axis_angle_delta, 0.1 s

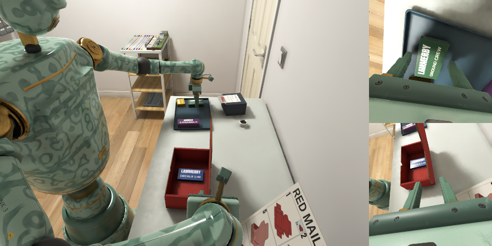R 549 -196 1043, -1 78 -62, 100 1 0, 39. L 462 566 872, -1 0 -100, 13 -99 0, 80. Base. Camera 529 -556 1552, -10 79 -60, 99 11 -3

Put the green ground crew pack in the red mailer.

right position: 0.0 0.0 0.0
left position: -0.1 0.0 -0.4; rotation: 0.88 -0.48 -0.06 0.2
base: 0.0 0.0 0.0
